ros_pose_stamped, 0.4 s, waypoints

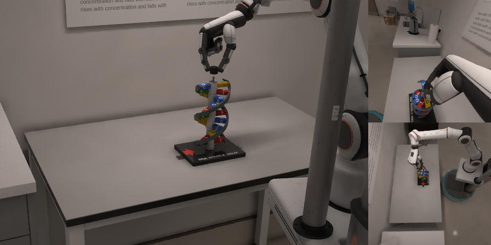R 596 258 307, -39 13 -91, 28 96 2, 9, tips 22 43 176, 23 84 178, 9 64 89, -14 61 79, -31 59 73. Camera -1015 623 794, 91 -16 -38, -16 -99 3
pose: {position: {x: 0.5958, y: 0.2581, z: 0.3072}, orientation: {x: -0.138, y: -0.968, z: -0.040, w: 0.208}}
gripper: {position: 0.0095}
thumb: {thumb_x: 0.0221, thumb_y: 0.0433, thumb_z: 0.1762}
index: {index_x: 0.0229, index_y: 0.0844, index_z: 0.1783}
middle: {middle_x: 0.0093, middle_y: 0.0637, middle_z: 0.0890}
ring: {ring_x: -0.0141, ring_y: 0.0611, ring_z: 0.0794}
little: {little_x: -0.0311, little_y: 0.0591, little_z: 0.0727}

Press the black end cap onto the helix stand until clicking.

pose: {position: {x: 0.5963, y: 0.2578, z: 0.3011}, orientation: {x: -0.144, y: -0.966, z: -0.041, w: 0.211}}
gripper: {position: 0.0000}
thumb: {thumb_x: 0.0240, thumb_y: 0.0584, thumb_z: 0.1721}
index: {index_x: 0.0251, index_y: 0.0685, index_z: 0.1733}
middle: {middle_x: 0.0093, middle_y: 0.0637, middle_z: 0.0889}
ring: {ring_x: -0.0144, ring_y: 0.0616, ring_z: 0.0790}
little: {little_x: -0.0304, little_y: 0.0586, little_z: 0.0733}
